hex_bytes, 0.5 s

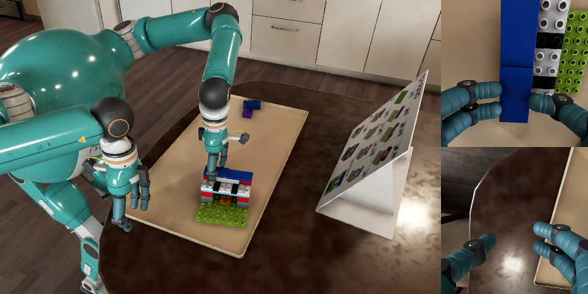R -181 568 501, 0 100 -1, 20 1 98, 41, tips 0 -29 145, 12 29 147, -12 29 147. L -11 640 714, 1 100 0, -21 1 -98, 25, tips 0 22 130, 12 -20 130, -12 -20 130. Base. Camera 722, 0 62 79, 100 0 0

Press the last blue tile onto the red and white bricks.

800800800800800800ACD8008008008008008008008008007FA8068C9800800800EAC8007597A28008717D38008727D1800800800
